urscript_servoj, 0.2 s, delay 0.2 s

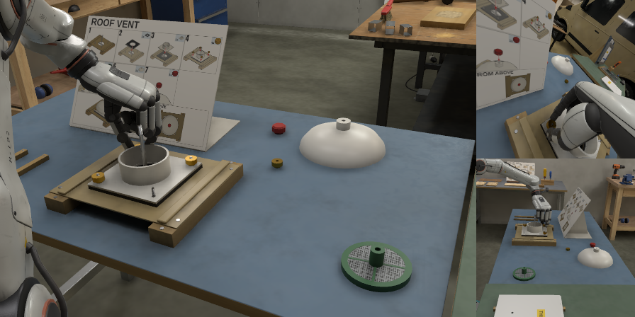R joints -39 34 79 -65 90 84, 637 288 70, 0 0 -100, 52 -86 0, 7, tips 19 45 177, 25 84 178, 9 63 98, -14 59 88, -31 58 80. Torso joints 416. Base. Camera -95 -347 526, 78 42 -47, 46 -89 -4
servoj([-0.6735, 0.5968, 1.3781, -1.1298, 1.5754, 1.4584])
rq_move(242)
set_thumb([0.019, 0.045, 0.177])
set_index([0.025, 0.084, 0.178])
set_middle([0.009, 0.063, 0.098])
set_ring([-0.014, 0.059, 0.088])
set_little([-0.031, 0.058, 0.080])
set_torso([0.416])
set_base([0.000, 0.000, 0.0000])

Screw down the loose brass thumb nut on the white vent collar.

servoj([-0.6734, 0.5979, 1.3744, -1.1294, 1.5766, 1.4568])
rq_move(228)
set_thumb([0.021, 0.040, 0.177])
set_index([0.023, 0.089, 0.178])
set_ring([-0.014, 0.059, 0.087])
set_little([-0.031, 0.058, 0.079])
set_base([0.000, 0.000, 0.0001])
